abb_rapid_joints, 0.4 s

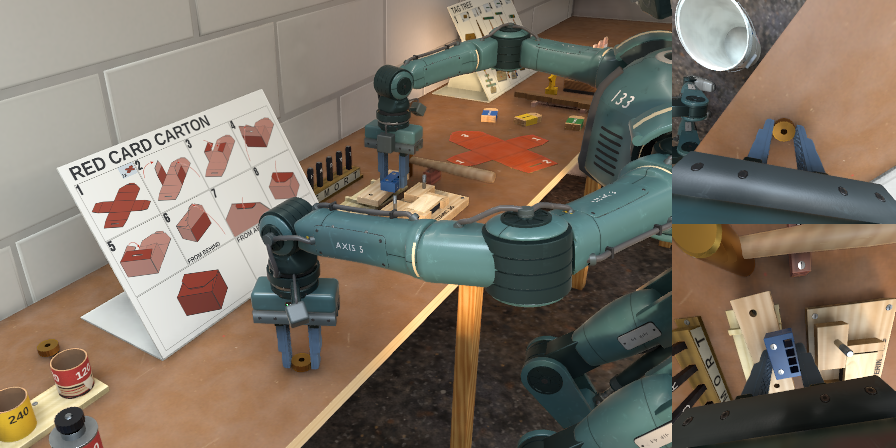R joints 94 33 -97 86 93 -86 -26, 519 -159 43, 0 0 -100, -98 20 0, 33. L joints 93 58 -101 77 94 -83 119, 516 410 18, -1 0 -100, 98 18 -1, 29. Torso joints 263. Base. Camera 224 1084 613, 29 -84 -47, -95 -30 -4
T_ROB_R: MoveAbsJ [93.8,33.2,-96.9,85.7,93.5,-85.6,-26.1], vmax, fine, tool0;
T_ROB_R: g_MoveTo 32.7;
T_ROB_L: MoveAbsJ [93.4,58.4,-101.3,76.9,93.7,-82.7,118.7], vmax, fine, tool0;
T_ROB_L: g_MoveTo 28.9;
Set_torso [263.4];
Set_base [0.0,0.0,0.0];

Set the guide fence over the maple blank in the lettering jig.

T_ROB_R: MoveAbsJ [97.2,33.2,-94.3,85.8,96.0,-90.2,-25.8], vmax, fine, tool0;
T_ROB_R: g_MoveTo 27.8;
T_ROB_L: g_MoveTo 25.1;
Set_base [-0.1,-0.1,0.0];
